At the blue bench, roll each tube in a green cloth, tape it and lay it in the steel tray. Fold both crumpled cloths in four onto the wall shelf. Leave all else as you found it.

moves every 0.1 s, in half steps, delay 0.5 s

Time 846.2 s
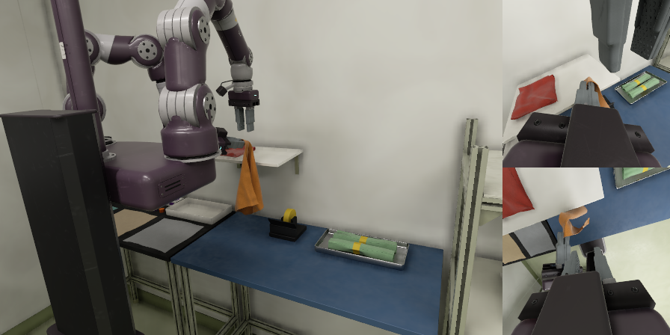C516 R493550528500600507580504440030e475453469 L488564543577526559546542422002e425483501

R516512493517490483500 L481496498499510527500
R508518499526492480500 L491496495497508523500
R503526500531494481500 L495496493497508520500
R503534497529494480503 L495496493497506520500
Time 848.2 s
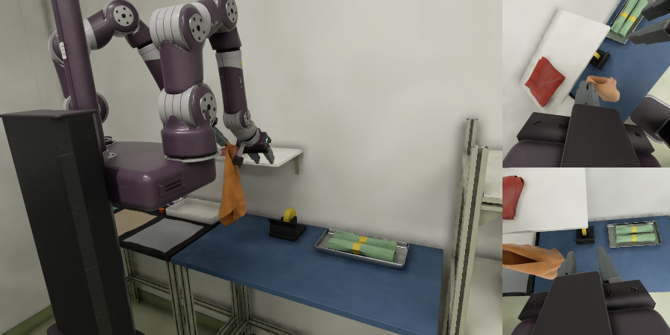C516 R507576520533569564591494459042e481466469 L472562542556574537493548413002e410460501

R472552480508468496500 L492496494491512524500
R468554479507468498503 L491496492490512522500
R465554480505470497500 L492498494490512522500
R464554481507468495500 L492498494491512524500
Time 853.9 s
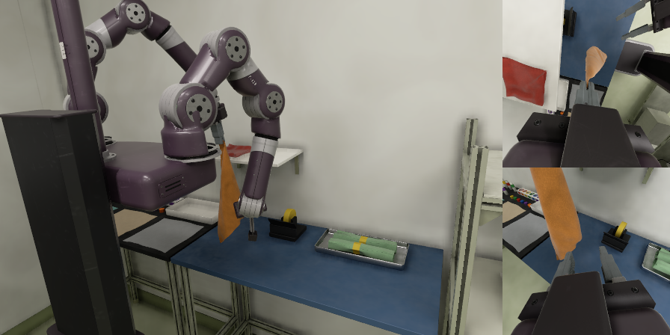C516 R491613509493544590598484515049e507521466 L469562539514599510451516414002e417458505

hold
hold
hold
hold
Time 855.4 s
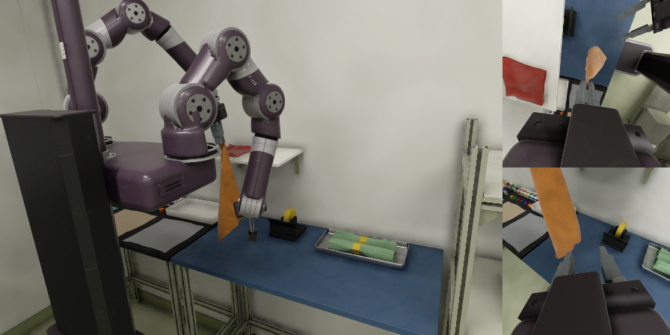C516 R490613509493544590598485515049e507521466 L469561539513599510453515413002e417458505

R480502497 L497498500497464500500
R480502497502500501500 L496498499499464502500
R480502497502500501500 L497496497499466502500
R481502498502500504500e497512510 L498496499497466500500
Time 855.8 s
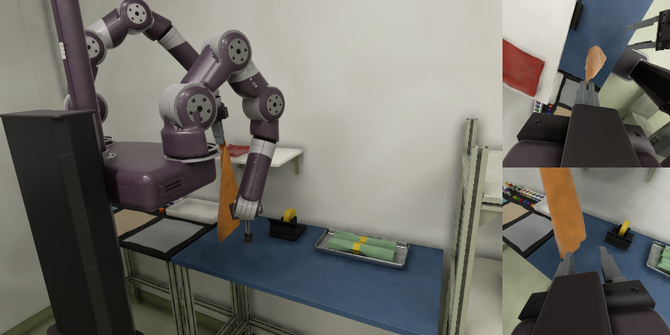C516 R486614508492544590598487516048e506523467 L469561539509599512476514404002e419459505

R481502498500498503497 L498496499497464500500
R481502498500498503500 L498496499497464500500
R481502498 L498496499497464500500
R483502499502500501500 L496498499497464500500
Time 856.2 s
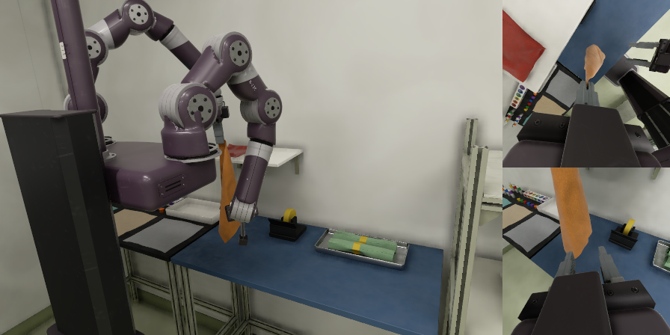C516 R483615507491543590598488515046e505525468 L469561539505599512499512401002e420459505

R482502501502500504500 L496498499497466500500
R485502503 L497496497496466499500
R486502504500500503500 L498496499496464499500
R486502504502500501497 L497496500497464500500
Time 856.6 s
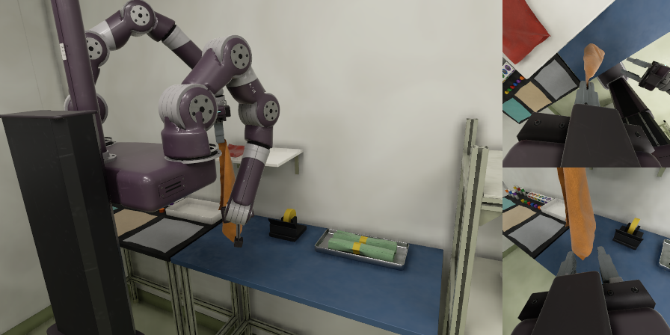C516 R479616507489542590598491516043e503527471 L469560539502599511528510404002e421460505

R485502506502500501500 L497496500497464500500
R485502506500500503500 L497498497497466497500
R487500507500500503500 L497498497497466497500
R487500507502500504500 L497496497498464499500
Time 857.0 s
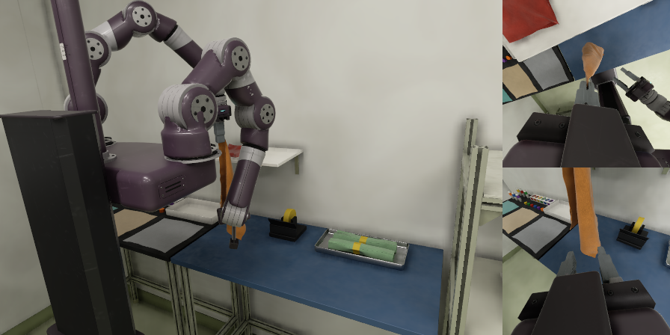C516 R476616507488541590598493516043e500529472 L469560539499600508549508413002e422460506

R487502507 L498496499497464500500
R489502507 L498496499497464497500
R489502507500500503497 L498496499497464497500
R488502508 L497496497498466499500
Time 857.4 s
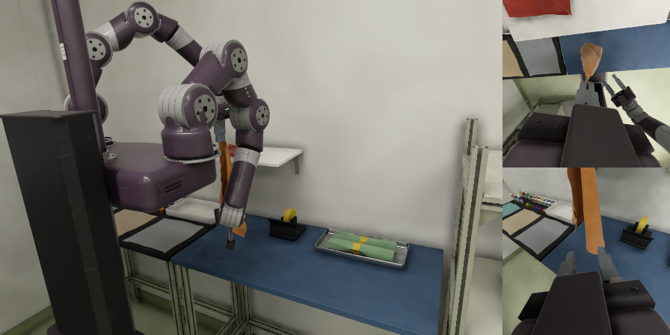C516 R474617509488540591599494516043e497530475 L469560539498600506570506429002e422461507

R487502510502498504500 L497496497498466499500
R488502511 L498498499498464496500
R490502510502500501500 L498498499498464496500
R491502511500500503500 L498496499498464499500
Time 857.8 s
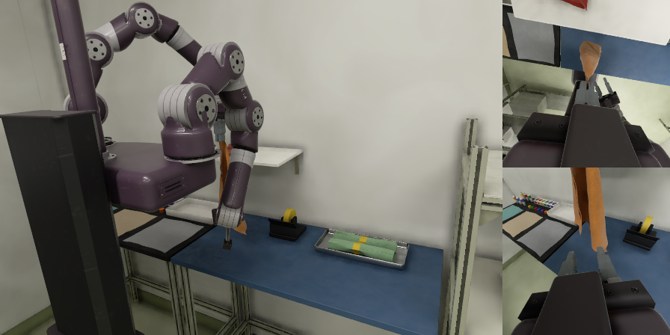C516 R471618511487539591599496516037e492531479 L469559539498600503588503453002e422461508

R492502514500500503497 L497496497498466499500
R493500512 L497496497498472499500
R495500506502500501500 L498498499498480499500
R496500502 L498498499
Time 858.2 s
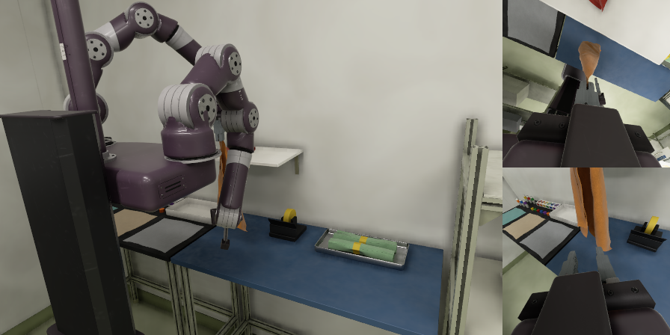C516 R469619513485538591599498517037e490532481 L469559539498600501597502474002e422461508

hold
L498498499501498498500
hold
L497498497500500500500
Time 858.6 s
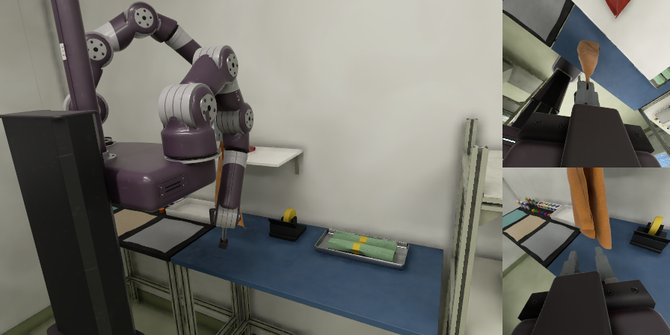C516 R468619516485538591599500517034e486533483 L469559539499600499600501500002e421461508

hold
hold
L498498499
hold
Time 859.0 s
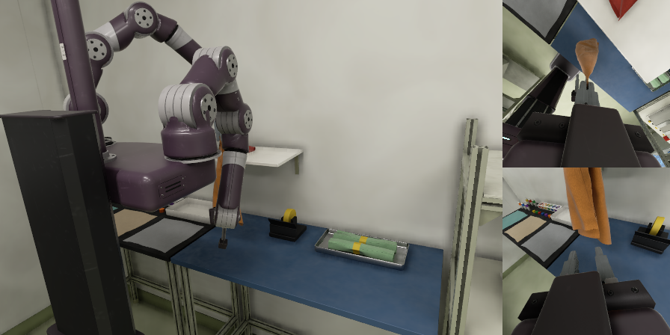C516 R468620516484537592599500517034e486533483 L469559539500600499600500503002e421461508

hold
hold
hold
hold
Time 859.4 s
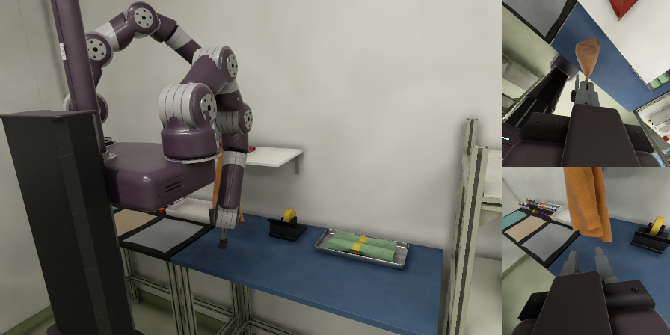C516 R468620516484537591599500517034e486533483 L469559539500600499600500503002e421461508

hold
hold
hold
hold
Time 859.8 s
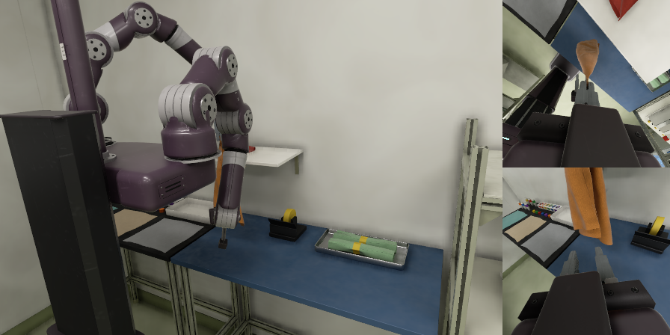C516 R468620516484537591599500517034e486533483 L469559539500600499600500503002e421461508

hold
hold
hold
hold
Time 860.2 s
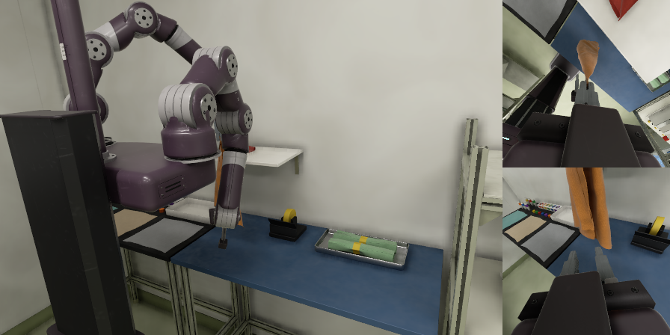C516 R468620516484537591599500517034e486533483 L469559539500600499600500503002e421461508

hold
hold
hold
hold
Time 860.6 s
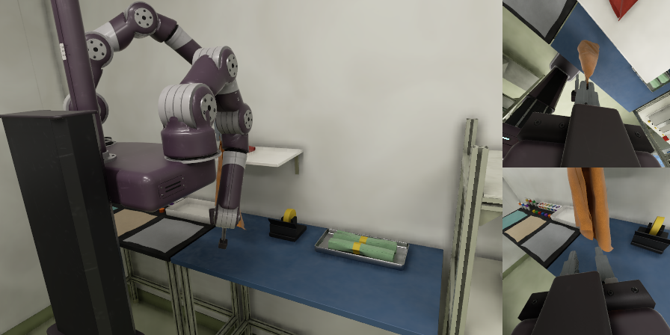C516 R468620516484537591599500517034e486533483 L469559539500600499600500503002e421461508

hold
hold
hold
hold
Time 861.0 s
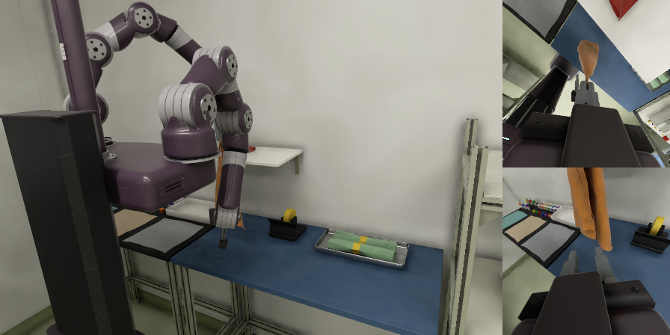C516 R468620516484537591599500517034e486533483 L469559539500600499600500503002e421461508

hold
hold
hold
hold
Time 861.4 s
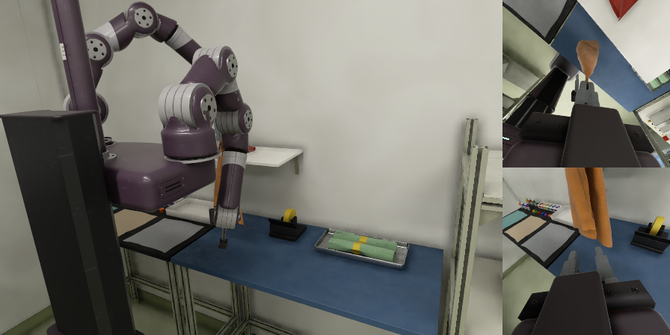C516 R468620516484537591599500517034e486533483 L469559539500600499600500503002e421461508

hold
hold
R500498500
R505500504500492500500
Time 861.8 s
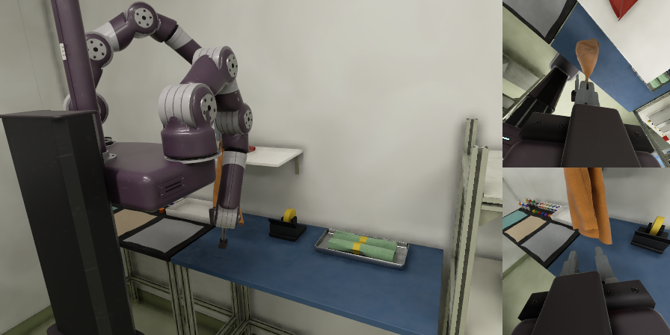C516 R468620516484537591599500517034e486533483 L469559539500600499600500503002e421461508

R512500507500484500500
R521502512500474500500
R527502514502466501500
R525504517502462501500
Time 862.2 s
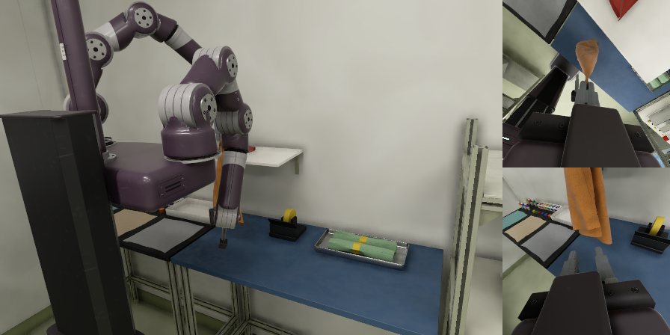C516 R468620516484537591599500517034e486533483 L469559539500600499600500503002e421461508

R522504520500462500500
R517502524500462500500
R511502527501462498500
R509504528502460501500
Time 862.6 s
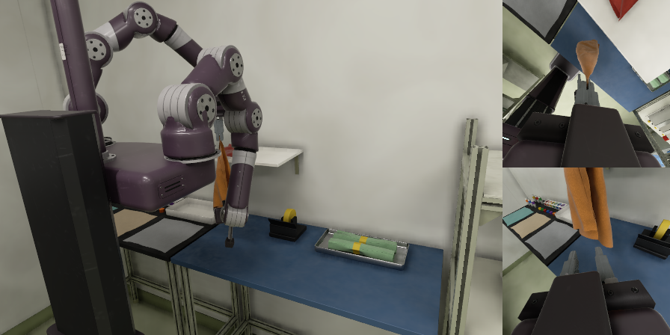C516 R470620518475537589596500527034e495532480 L469559539500600499600500503002e421461508

R508504525502462501497
R508502519500470500500
R504500514501480498500
R501498506501490498500
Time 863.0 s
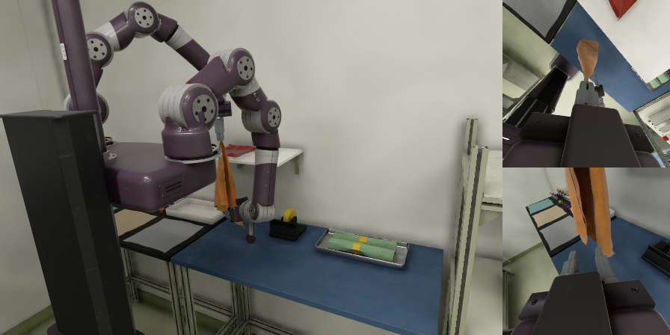C516 R475621523451535580585501552034e506531478 L469559539500600499600500503002e421461508

R497498500
hold
R497498500500500500500
hold
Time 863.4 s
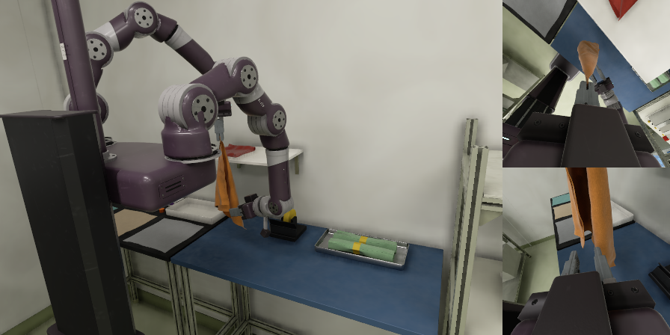C516 R477622528431534564568501573031e509534482 L469559539500600499600500503002e421461508

hold
hold
hold
hold
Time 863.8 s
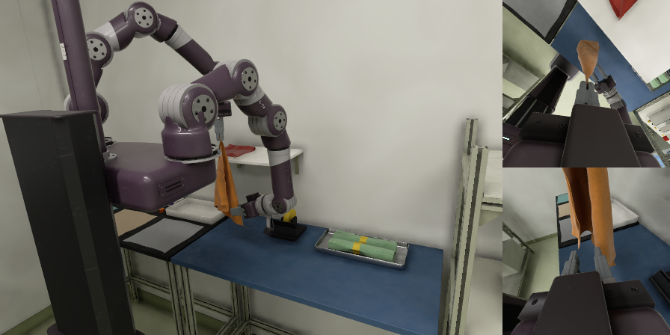C516 R478622529429534561565500576031e509535482 L469559539500600499600500503002e421461508

hold
hold
hold
hold
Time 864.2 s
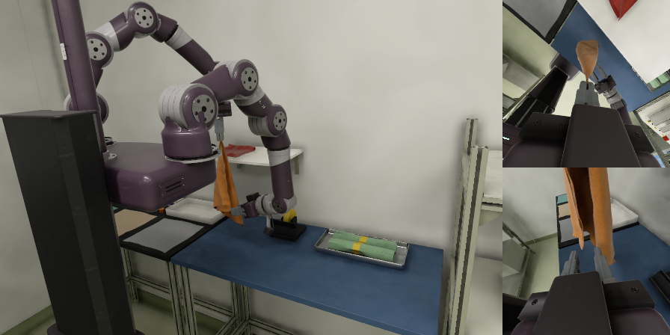C516 R478622529428534561565500576031e509535483 L469559539500600499600500503002e421461508

hold
hold
hold
hold
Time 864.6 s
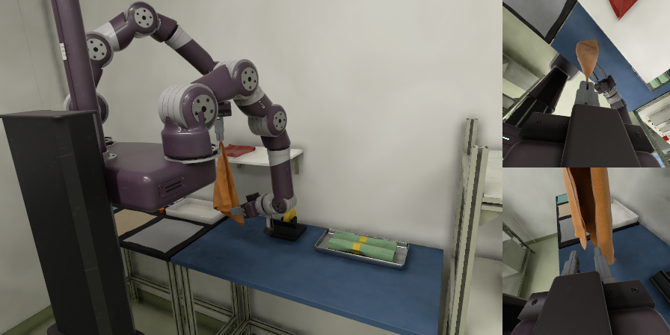C516 R478622529428534561565500576031e509535483 L469559539500600499600500503002e421461508

hold
hold
hold
hold
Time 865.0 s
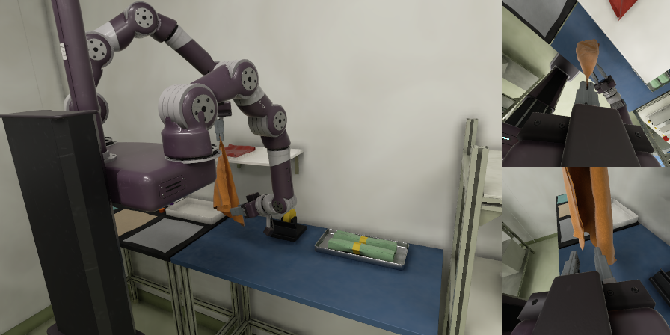C516 R478622529428534561565500576031e509535483 L469559539500600499600500503002e421461508

hold
hold
hold
hold
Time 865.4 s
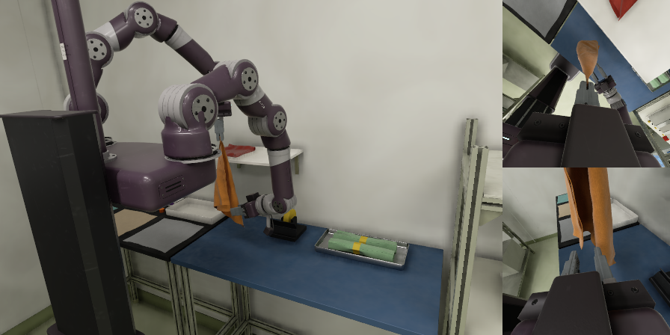C516 R478622529428534561565500576031e509535483 L469559539500600499600500503002e421461508

hold
hold
R491498498
R484498497
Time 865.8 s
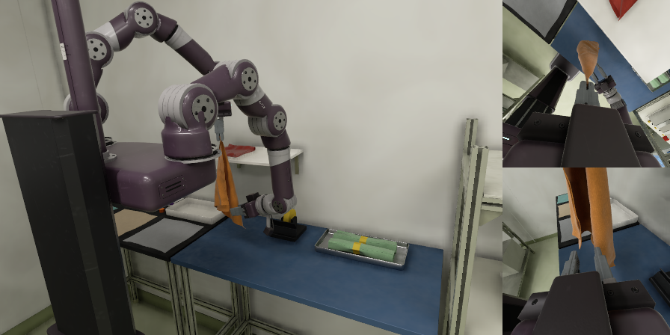C516 R478622529428534561565500576031e509535483 L469559539500600499600500503002e421461508

R478498498
R475498503
R474502507
R473504511
R476506514
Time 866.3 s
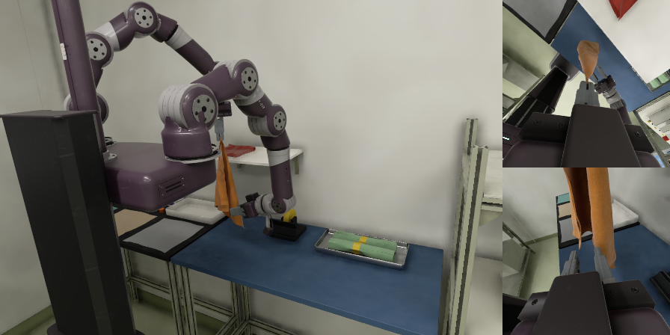C516 R477622529428534561565500576031e509535483 L469559539500600499600500503002e421461508

R477508515
R482508513
R487506510
R491502505
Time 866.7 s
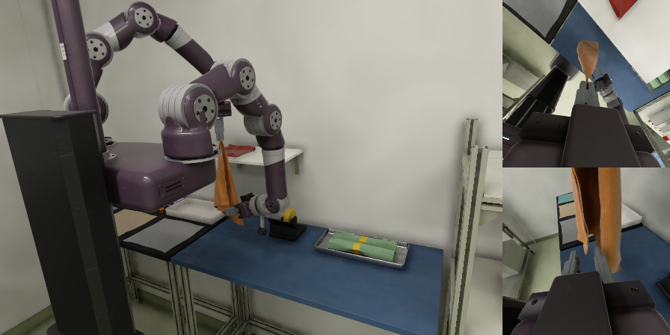C516 R471623530428534561565500576031e505535485 L469559539500600499600500503002e421461508

hold
hold
hold
hold
